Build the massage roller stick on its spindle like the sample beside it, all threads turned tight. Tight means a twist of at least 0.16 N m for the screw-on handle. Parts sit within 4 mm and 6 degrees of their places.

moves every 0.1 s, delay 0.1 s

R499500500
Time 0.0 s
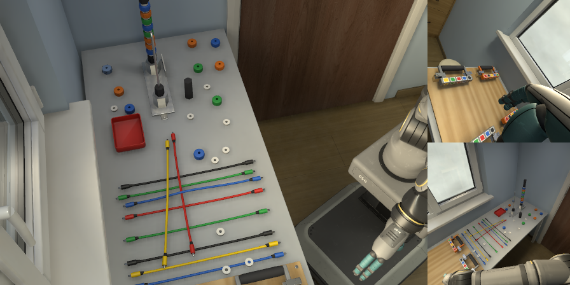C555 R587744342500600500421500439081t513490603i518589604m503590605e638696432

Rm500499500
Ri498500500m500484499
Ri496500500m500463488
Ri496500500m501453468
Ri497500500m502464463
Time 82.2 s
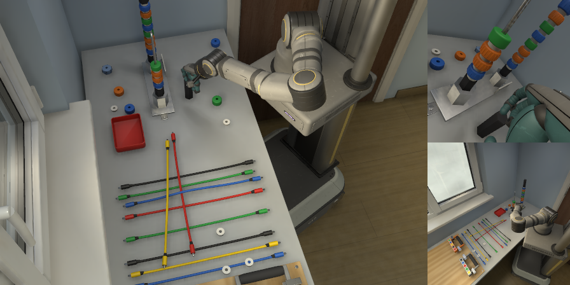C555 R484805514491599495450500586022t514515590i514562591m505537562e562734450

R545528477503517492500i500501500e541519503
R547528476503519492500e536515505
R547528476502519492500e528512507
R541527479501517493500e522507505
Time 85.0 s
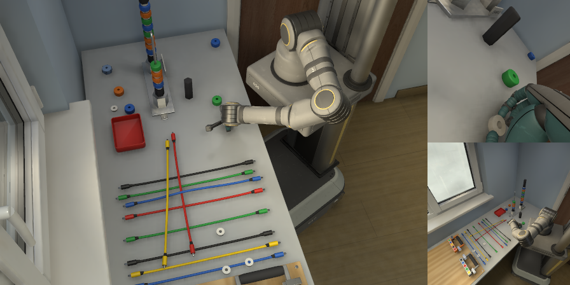C555 R513836501509600501486500599013t514521590i515556591m505537563e579749451

R499499500t500502500i500498501
R494490503500498500500t500500499i500499500m500500499
R488479507500495500500t500502498i500497498m500500497
R478465514500490500500t501504498i501496497
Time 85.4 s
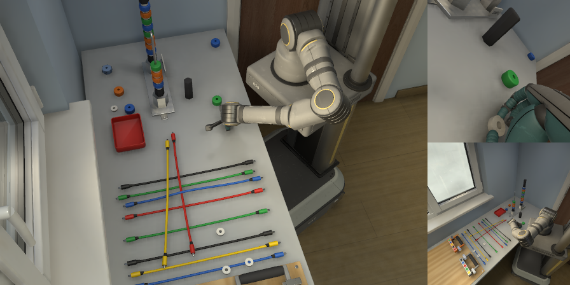C555 R512835501508600501485500599011t514522590i515554592m505537562e578749451

R469455519500485500500t501505499i501495498m500500497e487483497
R464449523500482500500m500500497
R463447524500481500500
R463446524500481500500i501495498m500500497e475474499
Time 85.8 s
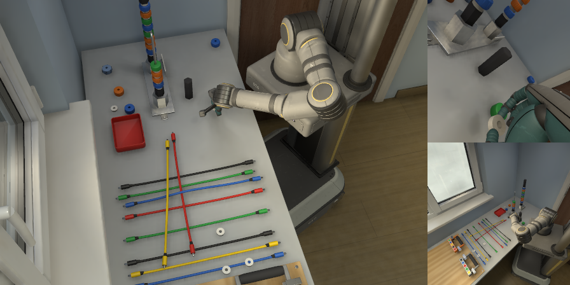C555 R502819507508600502469500595010t515523590i515554591m505537559e574742450

R463445523501481500500t500504498
R464444521501482500500
R466442520501482500500m500500498
R468441518500483500500
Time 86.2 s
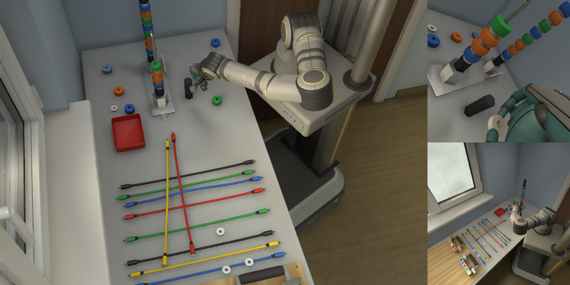C555 R488798516508600504447500585010t515523590i515554591m505537556e564731451

R470439516500484500500e480466513
R472438514500485500500m500501498e484469514
R473437511501486501500e487471515
R473437508500486501500e487471517
